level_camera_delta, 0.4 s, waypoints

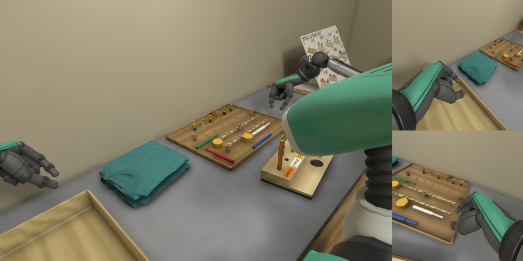R 293 415 923, -30 90 -31, -70 1 71, 14, tips 15 26 124, 15 67 126, 6 43 74, -9 40 66, -22 39 60. L -306 298 390, 53 82 23, 39 1 -92, 11, tips 15 -28 125, 15 -65 125, 6 -44 74, -10 -40 66, -22 -39 60. Base. Camera 489, -3 48 88, 100 7 0

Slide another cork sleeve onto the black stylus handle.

R412508568538484467501t500500500i500500500m500500499r500500500l500500500 L500500500500500500499t500500500i500500501m500500500r500500500l500500500 B500500500
